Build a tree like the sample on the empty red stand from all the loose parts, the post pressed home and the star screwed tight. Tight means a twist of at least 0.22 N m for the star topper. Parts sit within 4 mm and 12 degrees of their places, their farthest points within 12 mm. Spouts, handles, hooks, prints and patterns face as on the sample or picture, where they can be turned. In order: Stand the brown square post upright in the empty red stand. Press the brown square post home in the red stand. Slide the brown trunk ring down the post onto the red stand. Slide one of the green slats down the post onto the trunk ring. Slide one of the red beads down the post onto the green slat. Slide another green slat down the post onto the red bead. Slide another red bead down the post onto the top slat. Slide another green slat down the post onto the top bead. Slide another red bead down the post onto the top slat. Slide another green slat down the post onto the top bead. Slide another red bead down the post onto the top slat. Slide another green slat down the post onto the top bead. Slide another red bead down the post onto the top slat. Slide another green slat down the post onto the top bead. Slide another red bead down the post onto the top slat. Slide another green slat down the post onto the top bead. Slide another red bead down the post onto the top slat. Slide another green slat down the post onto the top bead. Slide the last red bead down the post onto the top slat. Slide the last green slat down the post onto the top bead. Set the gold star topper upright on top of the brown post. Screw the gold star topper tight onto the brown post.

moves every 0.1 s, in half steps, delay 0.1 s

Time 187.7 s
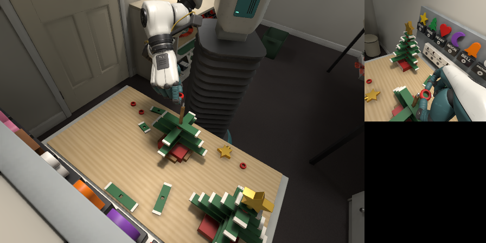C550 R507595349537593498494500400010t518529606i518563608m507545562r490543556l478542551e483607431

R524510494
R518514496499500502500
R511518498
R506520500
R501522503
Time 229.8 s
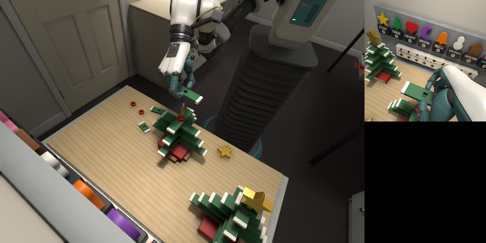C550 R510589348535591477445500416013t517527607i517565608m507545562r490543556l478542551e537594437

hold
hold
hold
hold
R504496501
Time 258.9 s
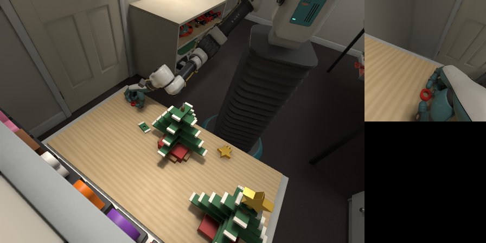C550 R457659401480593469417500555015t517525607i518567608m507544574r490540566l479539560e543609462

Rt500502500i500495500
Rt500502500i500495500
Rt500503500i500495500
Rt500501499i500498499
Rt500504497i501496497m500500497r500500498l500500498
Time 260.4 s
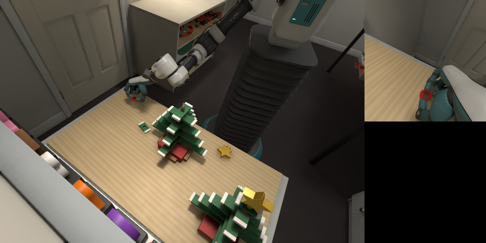C550 R462643394484593467409499541009t518529607i518563608m507544565r491541558l479540553e540608465

R560424434503464499500
R562426435501464498500
R564428436501464498500t499507496m500501499r500502499l500501499
R565428436500464500500
R567430439500464500500
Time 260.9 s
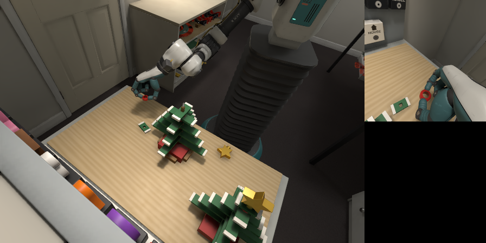C550 R478625377496594465401500511010t518529607i518563608m507545563r490543556l478542551e543609458

R568430440498464499500
R568430442498464499500
R567428443498464499500
R570428442499464497500
R571428445498464499500
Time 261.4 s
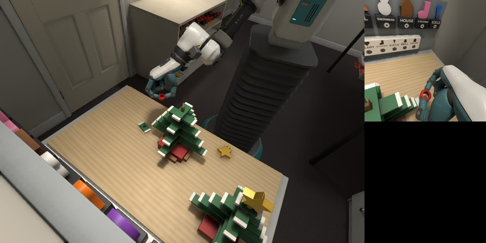C550 R496608362508593465402500479010t518529607i518563608m507545562r490543556l478542550e548607445

R570430449498464499500
R561438456498468499500
R546452466498476499500
R531470479498484499500
R515484493
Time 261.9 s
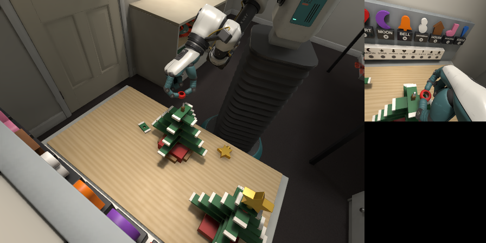C550 R509595352516593467410500456010t518529607i518563608m507545562r490543556l478542550e553603433

hold
hold
R503498491
R507502479
R508506477
R506512483
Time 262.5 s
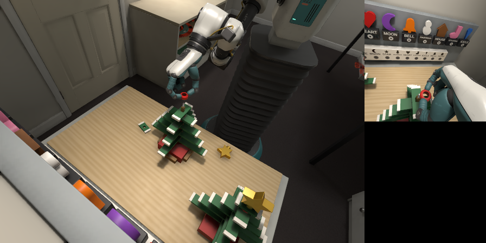C550 R510595349517593467411500455010t518529607i518563608m507545562r490543556l478542550e555602430

R503516492
R503520499
R501522503
R502522501
R502526501
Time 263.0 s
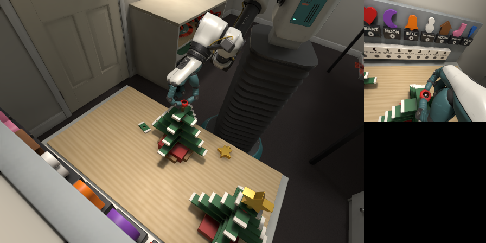C550 R510601347517593467411500455010t518529607i518563608m507545562r490543556l478542550e556604432

R504526501
R504516501
hold
R504498501
hold
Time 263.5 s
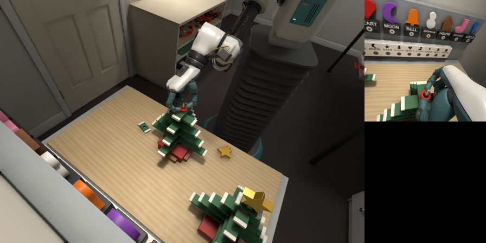C550 R510606347517593467411500455010t518529607i518563608m507545562r490543556l478542550e557606433

hold
Rt500503499i501495498
Rt501500500i500499500
R501496503t500498500i500502500
Rt499495501i499504500
Rt498490500i498511499m500499503r500499502l500499501
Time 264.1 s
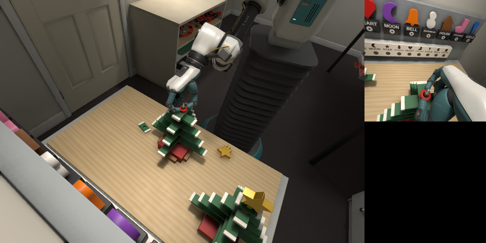C550 R510606347517593467411500455014t518527607i518565608m507545562r490543556l478542550e557606434

Rm500499506r500496504l501498505
Rt499496499r500499505l500499504
Ri500501500m499500506r500499503l501498504
Rt500501499m499500505r500501504l501499504
R503494503m500499505l501500504
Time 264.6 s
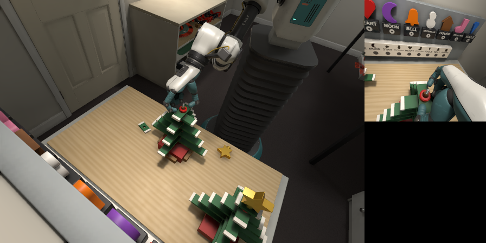C550 R510606347517593467411500455025t516519607i516574608m506544571r490541562l479539556e557606434

R498488510r500501503
R492478523r500500502l500500502
R480476537500498500500
R470480547502496501500r500499501
R455502548502492501500r500499501
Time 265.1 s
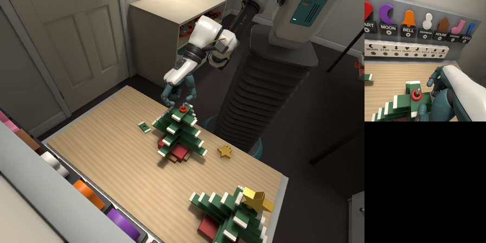C550 R506602354517593467411500454024t517520606i516574608m506543574r490541565l479539560e550605439

R441534540504488501500
R435562534504486501500
R436574530502486501500
R439578529502488501500
R440578530502488501500
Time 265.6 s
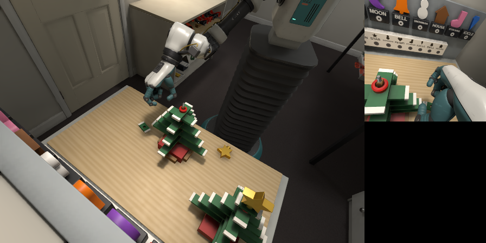C550 R490618362520594472417501444024t517520606i516574608m506543574r490540566l479539560e537603455

R444580531500490500500
R445584533499490502500
R450584533497490501500
R457582531497490501500
R468572525497492501500
